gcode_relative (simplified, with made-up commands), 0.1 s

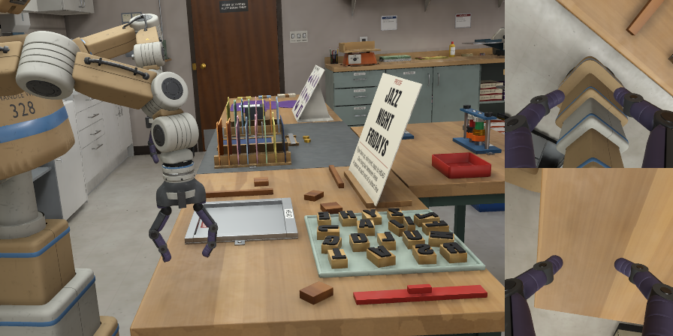R 507 -257 64, 0 0 -100, 96 29 0, 59, tips 0 -38 146, 0 37 147. L 299 299 117, 0 1 -100, 71 -70 0, 56, tips 0 37 146, 0 -36 147. Base. Camera 773 -1186 467, -13 96 -25, 99 12 -6

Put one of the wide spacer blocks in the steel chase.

T1 G91 G1 X0.0 Y0.0 Z0.0 A0.0 B0.0 C0.0 S59.2
T2 G91 G1 X0.0 Y0.0 Z0.0 A0.0 B0.0 C0.0 S56.0
M100 (base) 5.0 -5.6 2.1
